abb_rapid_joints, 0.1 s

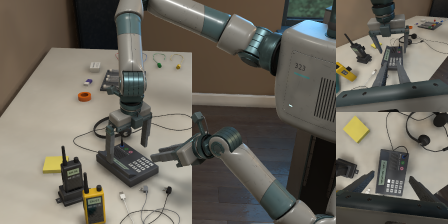R joints -46 122 22 123 -91 62 -32, 465 -444 73, -2 -14 -99, -100 9 0, 128. L joints 46 -1 -63 109 -133 65 2, 457 -308 119, 9 -85 -53, -99 -10 0, 30. Torso joints 647. Camera 1257 456 906, -64 -59 -50, -68 73 2
T_ROB_R: MoveAbsJ [-46.5,121.9,22.1,122.7,-90.9,61.6,-32.3], vmax, fine, tool0;
T_ROB_R: g_MoveTo 127.8;
T_ROB_L: MoveAbsJ [45.5,-0.8,-63.1,109.0,-133.3,64.5,1.7], vmax, fine, tool0;
T_ROB_L: g_MoveTo 30.0;
Set_torso [647.2];

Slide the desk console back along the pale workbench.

T_ROB_R: MoveAbsJ [-51.2,122.6,21.9,121.8,-94.6,58.2,-30.1], vmax, fine, tool0;
